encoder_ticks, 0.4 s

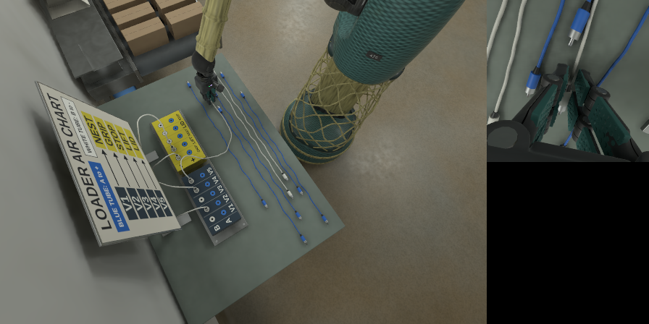R joints 144 28 -23 112 -17 -25 95, 582 -566 850, 0 -1 -100, 91 -41 0, 12. Torso joints 609. Base. Camera 1116 -165 1809, -32 -12 -94, -45 89 4
3684,2363,1790,3323,1851,1766,3131,12,609,0,0,2048

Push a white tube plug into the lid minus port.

3773,2304,1759,3345,1868,1739,3185,0,609,0,0,2048
